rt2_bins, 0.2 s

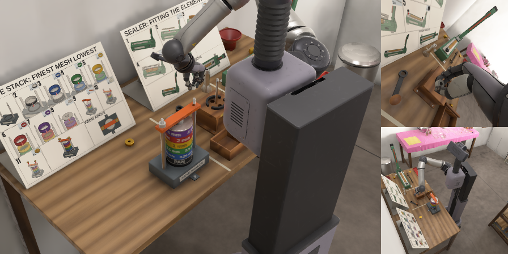R 438 -93 158, 1 1 -100, 17 -98 -1, 12, tips 13 28 104, 20 52 105, 5 51 105, -8 36 47. Base. Camera -546 670 1054, 60 -46 -65, -61 -80 1

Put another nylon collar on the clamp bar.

0 104 146 154 128 128 128 255 128 128 128 128 128 128 128 128 128 128 128 128 128 128 128
